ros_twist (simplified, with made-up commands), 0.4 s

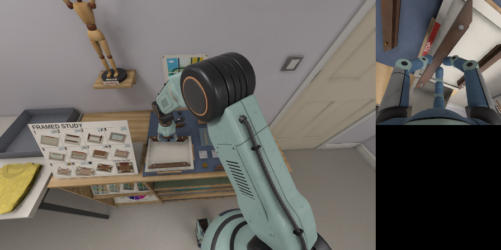R 458 281 80, 3 3 -100, -100 7 -3, 21, tips 0 -22 147, 14 10 144, -13 10 144. Base. Camera 43 204 737, 61 -4 -79, -7 -100 0

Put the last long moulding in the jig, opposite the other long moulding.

twist: {linear: {x: -0.021, y: 0.001, z: -0.061}, angular: {x: 0.00, y: -0.01, z: -0.16}}
gripper: {position: 0.006}
thumb: {thumb_x: 0.000, thumb_y: 0.000, thumb_z: 0.000}
index: {index_x: 0.003, index_y: 0.000, index_z: 0.002}
middle: {middle_x: -0.002, middle_y: 0.000, middle_z: 0.002}
cmd_vel: {linear: {x: 0.000, y: 0.000}, angular: {z: 0.000}}
